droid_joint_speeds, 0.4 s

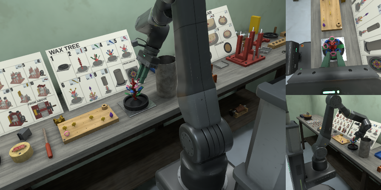R joints 8 24 87 31 75 -109, 486 -7 124, 0 50 -87, 100 2 2, 20. Torso joints 336. Base. Camera -280 338 584, 76 -35 -54, -47 -88 -10

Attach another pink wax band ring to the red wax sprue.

[-0.02, 0.01, 0.03, 0.01, -0.05, 0.00, 1.00, 0.000, 0.000, 0.000, 0.000]
